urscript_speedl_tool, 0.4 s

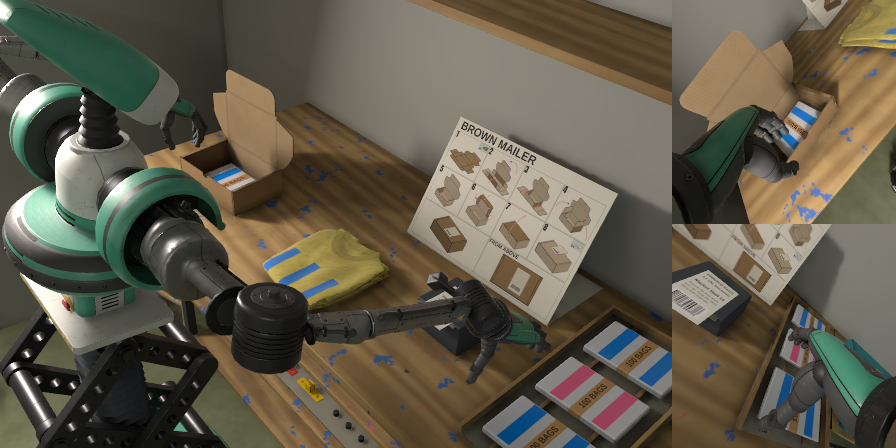R 284 939 923, 0 100 0, 78 0 63, 96, tips 15 -24 116, 21 117 117, 4 118 118, -12 119 114, -28 115 94. L -372 901 1625, 0 100 -2, -96 -1 -30, 45, tips 15 -17 125, 21 -77 125, 4 -77 125, -13 -78 122, -27 -80 109. Base. Camera 1060, 0 58 82, 100 0 0

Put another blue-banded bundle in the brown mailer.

speedl(in_tool([0.000, 0.000, 0.000, 0.00, 0.00, 0.00]), a=5) # right
rq_move(0) # right
set_thumb([0.000, 0.000, 0.000]) # right
set_index([0.000, 0.000, 0.000]) # right
set_middle([0.000, 0.000, 0.000]) # right
set_ring([0.000, 0.000, 0.000]) # right
set_little([0.000, 0.000, 0.000]) # right
speedl(in_tool([0.000, 0.000, 0.000, 0.00, 0.00, 0.00]), a=5) # left
rq_move(135) # left
set_thumb([0.000, 0.000, 0.000]) # left
set_index([0.000, 0.000, 0.000]) # left
set_middle([0.000, 0.000, 0.000]) # left
set_ring([0.000, 0.000, 0.000]) # left
set_little([0.000, 0.000, 0.000]) # left
set_base([-0.002, -0.202, 0.004])
